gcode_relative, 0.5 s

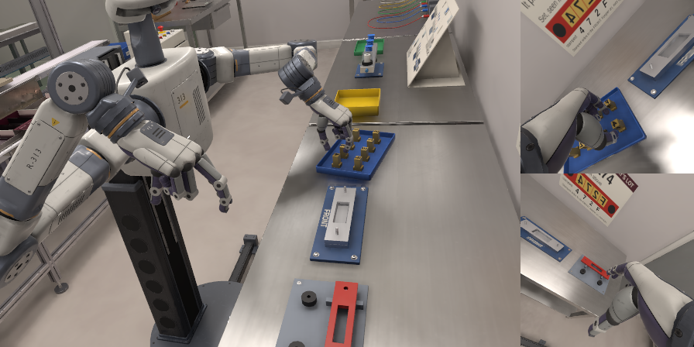R 335 -454 257, 0 0 -100, 100 0 0, 96, tips 15 -12 123, 24 105 124, 6 106 125, -10 40 66, -21 39 60. L 484 78 62, 0 0 -100, -97 24 0, 21, tips 15 -22 125, 15 -72 125, 6 -44 74, -10 -40 66, -22 -39 60. Base. Camera 639 -942 612, -30 81 -51, 95 27 -14

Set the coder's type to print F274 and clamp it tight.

T2 G91 G1 X-0.9 Y-1.6 Z-21.8 A0.0 B0.1 C-0.5 S8.1
T2 M100 (thumb) 0.0 -6.3 0.0
T2 M100 (index) 0.2 5.0 0.1
